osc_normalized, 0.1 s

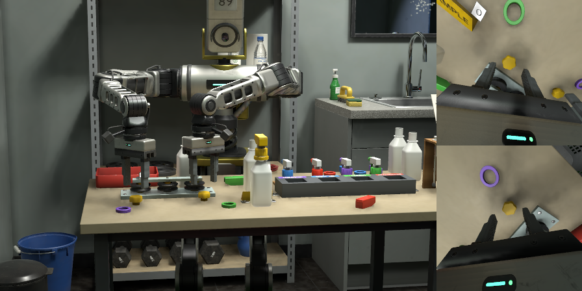R 582 -238 62, 1 1 -100, -59 -81 -1, 56. L 531 -54 62, 0 0 -100, 59 -80 0, 56. Base. Camera 2453 14 464, -99 -1 -16, -1 100 0

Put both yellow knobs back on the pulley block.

[0.000, 0.000, -0.031, 0.000, 0.000, 0.000, -0.01, 0.000, 0.003, -0.029, 0.000, 0.000, 0.000, -0.01, 0.000, 0.000, 0.000]
